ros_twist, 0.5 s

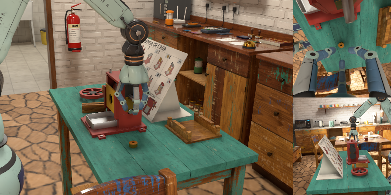R 406 -35 134, 0 0 -100, 74 -67 0, 38, tips 0 -27 147, 24 13 146, -23 13 147. Base. Camera 27 -997 540, 38 86 -34, 92 -40 2

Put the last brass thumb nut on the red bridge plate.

twist: {linear: {x: -0.018, y: -0.034, z: -0.114}, angular: {x: 0.00, y: 0.01, z: 1.15}}
gripper: {position: 0.039}
thumb: {thumb_x: 0.000, thumb_y: 0.000, thumb_z: 0.000}
index: {index_x: 0.000, index_y: 0.000, index_z: 0.000}
middle: {middle_x: 0.000, middle_y: 0.000, middle_z: 0.000}
cmd_vel: {linear: {x: 0.000, y: 0.000}, angular: {z: 0.000}}
